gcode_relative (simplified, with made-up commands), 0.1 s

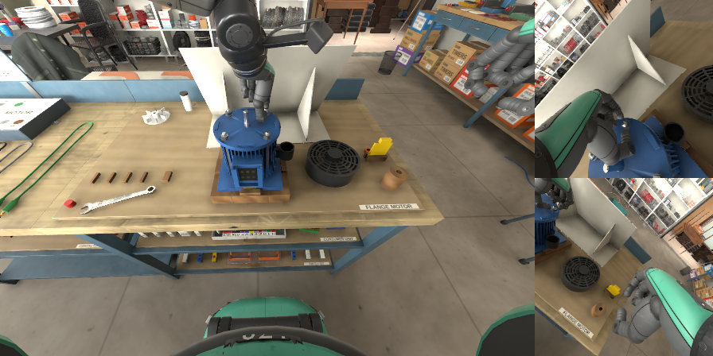R 381 -332 275, 1 0 -100, 98 18 1, 11, tips 17 28 106, 18 65 107, 7 43 74, -10 40 66, -21 39 60. L 521 -8 177, -1 0 -100, -98 18 1, 11, tips 18 -29 106, 17 -66 108, 6 -43 74, -9 -40 66, -21 -39 60. Base. Head -2 43. Camera 145 -3 410, 62 -2 -78, -3 -100 1

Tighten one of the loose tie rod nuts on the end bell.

T1 G91 G1 X0.0 Y0.0 Z0.0 A0.0 B0.0 C0.0 S11.0
T2 G91 G1 X0.1 Y0.1 Z0.4 A-0.1 B-0.1 C1.5 S4.4
T2 M100 (thumb) 0.0 -1.2 0.0
T2 M100 (index) 0.1 0.9 0.0
